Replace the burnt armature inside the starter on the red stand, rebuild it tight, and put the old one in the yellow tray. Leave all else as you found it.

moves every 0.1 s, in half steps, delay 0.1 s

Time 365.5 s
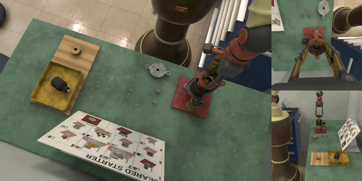C574 R578666313500600500531500595062e575519384

hold
hold
R497496503
R496496504
hold
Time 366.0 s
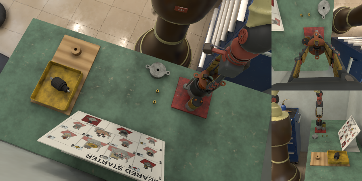C574 R578666313500600500531500595062e574519385

hold
hold
R499504501
R500514500
R500520503
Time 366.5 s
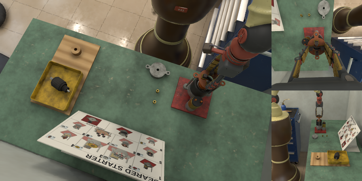C574 R578667313500600500531500595062e574519384

R500520503
R498522504
R498524504
R497524503
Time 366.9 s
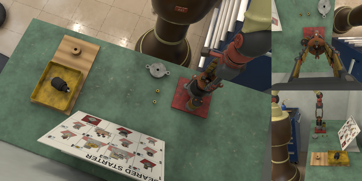C574 R578673313500600500531500595062e575523381

R499524501
R499524501
R500522503
R498512504
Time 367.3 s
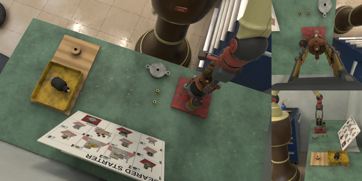C574 R578679312500600500531500595062e575526378

R498502504
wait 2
R498500504
R498500504500500500518
hold
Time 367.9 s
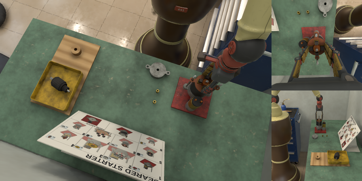C574 R578679312500600500531500595062e575527377

hold
hold
hold
hold
hold
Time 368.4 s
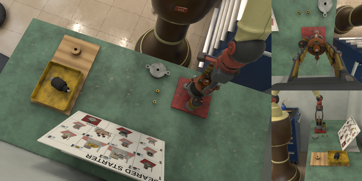C574 R578680312500600500531500595078e575527377

hold
hold
hold
R499468501
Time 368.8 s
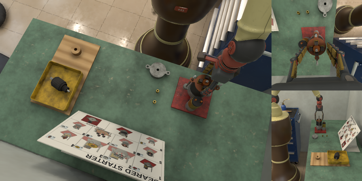C574 R578680313500600500531500595080e575527377

R497438503500500500518
R494422505
R484432515
R459456529
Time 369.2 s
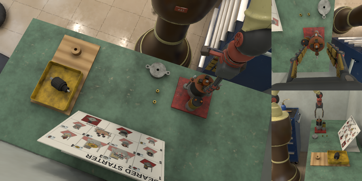C574 R577667314500600500531500595080e574519385

R432478544
R413494559
R403496563
R401496567
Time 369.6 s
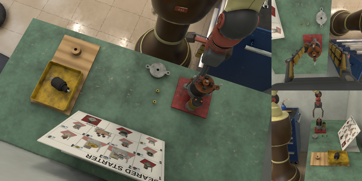C574 R561665324501600500531500595098e566514392

R401500567e456486520
R404514564e456496510
R413534559e455510495
R432568547
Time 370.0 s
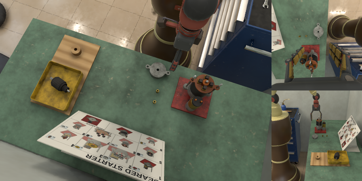C574 R542668337501600500531500595098e557513396

R454592530
R478608514
R494612505
R500610503
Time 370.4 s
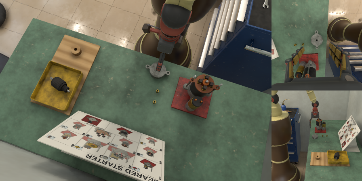C574 R536686341501600501531499595098e551521389

R501602504
R501586504
R501566501
R501536501
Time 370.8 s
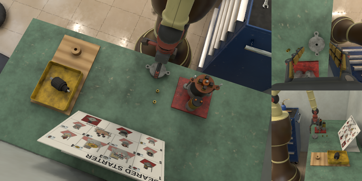C574 R536706341500600501531499595098e547537377

hold
hold
hold
hold
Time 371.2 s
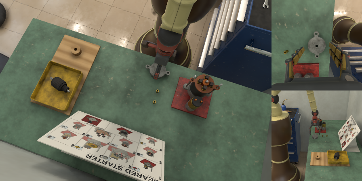C574 R536709341500600501531500595098e546541374

hold
R500500500
hold
hold
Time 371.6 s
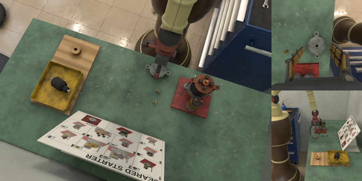C574 R536710341500600501531499595098e546541374

hold
R497518503
R497538503
R498544504
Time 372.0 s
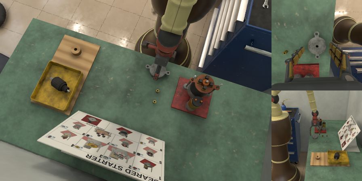C574 R536714341500600501531499595098e545545372

R500532503
R500516503
hold
hold
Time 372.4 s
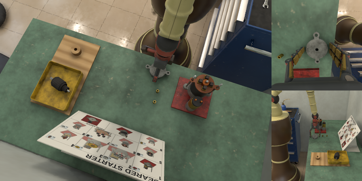C574 R536719341500600501531499595098e545548370

R500496503499500501462
hold
hold
hold
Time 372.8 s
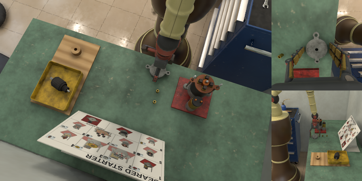C574 R536718341499600500531500595092e545548370

R499496501
hold
hold
hold
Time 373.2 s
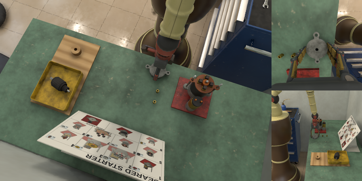C574 R536718341499600500531500595078e545548370

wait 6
R500496503
hold
hold
R500472503
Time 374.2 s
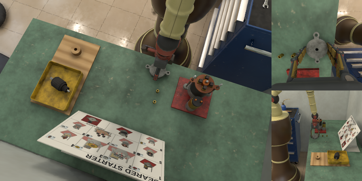C574 R536718341499600500531500595078e545548370

R500448503
R499418501
R500404503501500499500
R499392501
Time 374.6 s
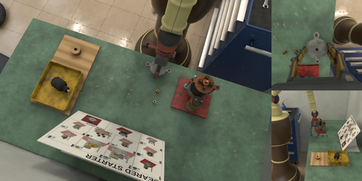C574 R536707341499600499531501595078e547536377

R499390501
R500390500
R501390499
R510392496
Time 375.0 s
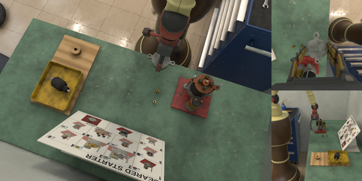C574 R536685341500600500531500595078e551520390

R521396487
R543414473
R563434460
R579464448
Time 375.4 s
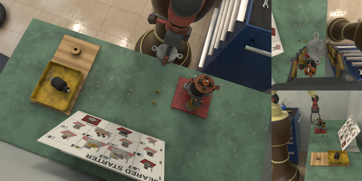C574 R542666337500600500531500595078e559511398

R587486441
R590502441
R590508441
R588510445
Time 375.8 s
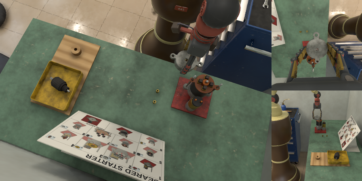C574 R560664325499600501531499595078e567514391

R585508448
R570506456
R553504466
R528502483
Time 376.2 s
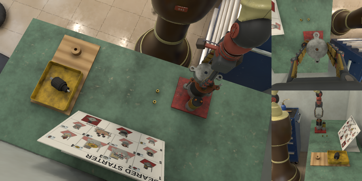C574 R576666314499600501531499595078e574518384

hold
hold
hold
R501506501
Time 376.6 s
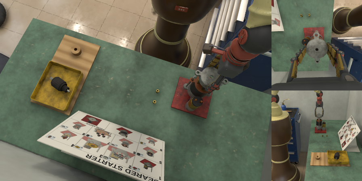C574 R578667313500600500531500595078e574519384

R503516500
R501526501
R499526501
R497528503
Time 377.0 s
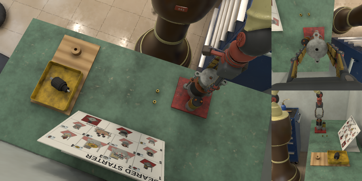C574 R578671313500600501531499595078e575522381

R497526503
R498528504
R500526503
R500514503
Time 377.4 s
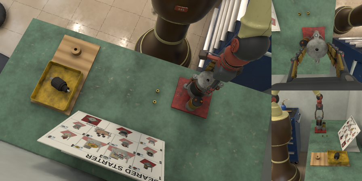C574 R578678312500600501531500595078e575526377

hold
hold
hold
R498498504499500499520
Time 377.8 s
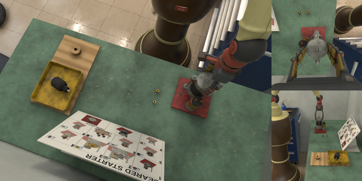C574 R578679312500600501531500595078e575526377

hold
hold
hold
R499496501
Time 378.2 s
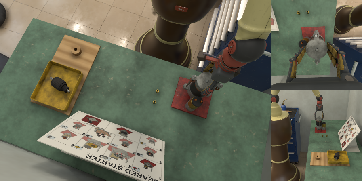C574 R578679313500600500531500595090e575526377

hold
hold
hold
R499468501
R497440503500500500460
